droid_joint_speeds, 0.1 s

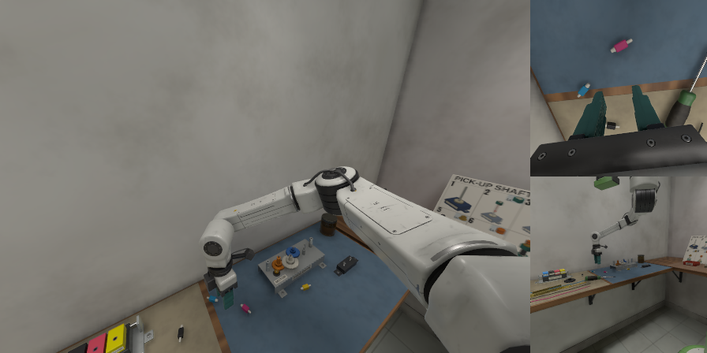R joints 58 88 -114 89 -92 67 140, 797 -120 983, 0 0 -100, -95 32 0, 39. Torso joints 569. Base. Camera 493 117 1528, 51 -78 -37, -84 -55 0

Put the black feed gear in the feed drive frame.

[-0.53, -0.08, 0.04, -0.13, -0.04, 0.04, 0.39, 0.58, 0.000, 0.000, 0.000, 0.00]
